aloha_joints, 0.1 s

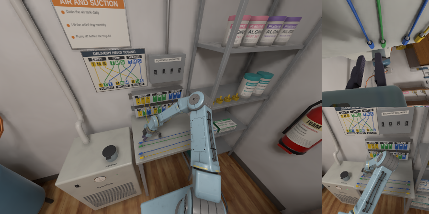R joints 29 58 48 109 -24 28 -81, 549 136 55, 0 54 -84, -100 -1 0, 22. Torso joints 532. Camera 24 160 735, 77 -23 -59, -29 -96 0
[0.506, 1.018, 0.836, 1.901, -0.413, 0.487, -1.419, 0.31, 0.532]

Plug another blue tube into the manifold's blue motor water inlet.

[0.478, 1.038, 0.817, 1.894, -0.413, 0.460, -1.403, 0.31, 0.532]
